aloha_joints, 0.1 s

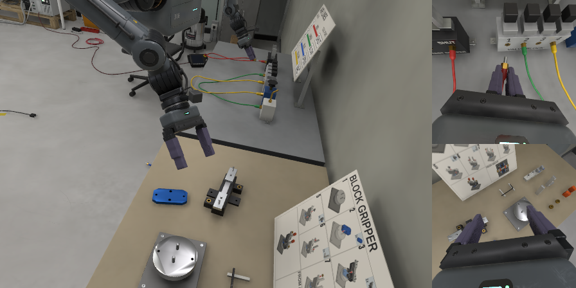R joints 9 113 -39 133 -25 -39 -57, 414 -508 1081, 64 -31 -70, -26 -95 18, 94. L joints 16 112 -101 111 32 2 -93, 208 612 932, 61 1 -79, 1 -100 0, 13. Torso joints 507. Base. Camera 633 -1005 1556, -26 74 -62, 90 42 13
[0.283, 1.949, -1.768, 1.931, 0.559, 0.041, -1.620, 0.14, 0.161, 1.970, -0.686, 2.324, -0.445, -0.678, -0.988, 1.00, 0.507, 0.000, 0.000, 0.000]

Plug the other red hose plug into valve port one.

[0.321, 1.872, -1.742, 1.980, 0.505, -0.200, -1.509, 0.00, 0.161, 1.970, -0.685, 2.323, -0.445, -0.677, -0.988, 1.00, 0.507, 0.000, 0.000, 0.000]
